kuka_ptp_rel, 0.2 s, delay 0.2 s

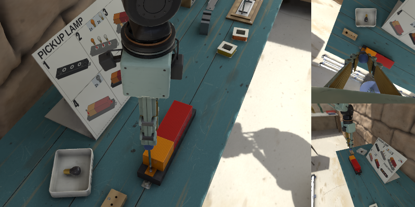R joints -39 60 58 0 62 18, 826 641 210, 0 0 -100, 35 -94 0, 31. Torso joints 243. Camera 623 1045 801, 28 -60 -75, -90 -43 0

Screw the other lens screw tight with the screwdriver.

PTP_REL {A1 -0.02, A2 0.02, A3 -0.02, A4 -0.02, A5 0.01, A6 -17.33}
GRIP(22.6)
